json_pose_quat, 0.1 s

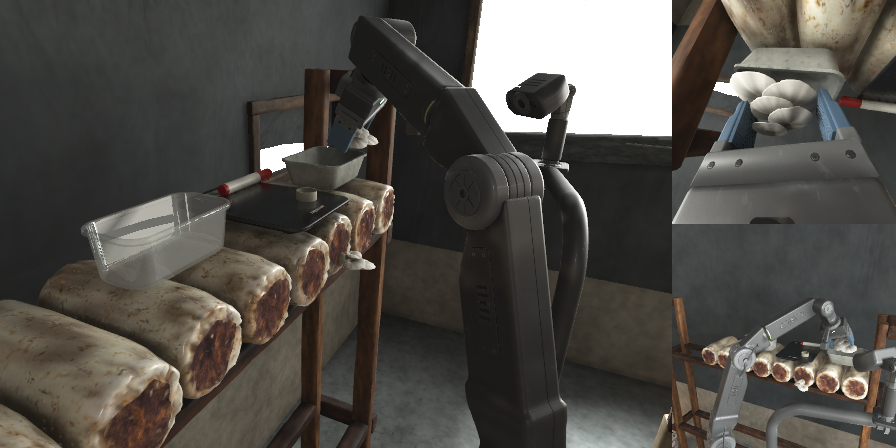R 354 -338 212, 48 -33 -81, 8 94 -34, 73. Camera 33 425 342, 38 -86 -35, -91 -42 3
{"arm": {"position": [0.354, -0.338, 0.212], "rotation": [0.250, -0.005, 0.952, -0.175], "gripper": 0.073}}

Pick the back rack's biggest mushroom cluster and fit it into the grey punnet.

{"arm": {"position": [0.401, -0.349, 0.212], "rotation": [0.253, -0.006, 0.951, -0.176], "gripper": 0.072}}
